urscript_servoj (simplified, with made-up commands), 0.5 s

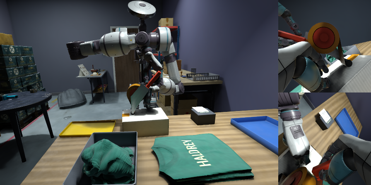R joints 87 38 -80 116 69 -75 -23, 601 -31 300, 37 -34 -87, 1 93 -36, 17, tips 22 42 152, 30 79 154, 5 80 155. L joints 9 18 -35 123 -14 -43 28, 559 -43 141, 56 -22 -80, -74 30 -60, 14, tips 21 -40 153, 30 -75 154, 6 -75 154. Torso joints 562. Base. Camera 1473 -172 473, -96 8 -26, 9 100 -3
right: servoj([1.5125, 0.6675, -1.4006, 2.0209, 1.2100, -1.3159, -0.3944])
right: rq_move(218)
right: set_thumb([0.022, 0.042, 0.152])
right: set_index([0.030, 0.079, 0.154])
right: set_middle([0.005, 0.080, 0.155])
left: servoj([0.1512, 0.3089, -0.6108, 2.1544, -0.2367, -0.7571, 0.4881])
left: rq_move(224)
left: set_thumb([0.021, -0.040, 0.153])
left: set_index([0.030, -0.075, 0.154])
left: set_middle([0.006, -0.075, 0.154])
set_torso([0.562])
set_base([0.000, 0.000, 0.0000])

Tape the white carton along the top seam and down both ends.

right: servoj([1.5136, 0.5295, -1.4156, 1.9568, 1.1742, -1.3108, -0.3144])
right: rq_move(250)
right: set_thumb([0.032, 0.069, 0.143])
right: set_index([0.029, 0.062, 0.149])
right: set_middle([0.006, 0.065, 0.148])
left: servoj([-0.0743, 0.1495, -0.4989, 2.0835, -0.5713, -0.3350, 0.5819])
left: rq_move(225)
left: set_thumb([0.022, -0.041, 0.152])
set_base([0.000, 0.000, 0.0002])
